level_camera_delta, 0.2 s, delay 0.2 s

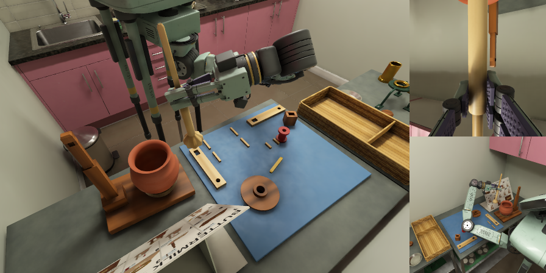R -69 258 361, -95 28 -9, 10 1 -99, 18. Base. Camera 622, -3 73 68, 100 4 0

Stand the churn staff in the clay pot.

R412517493497498510482 B500500500
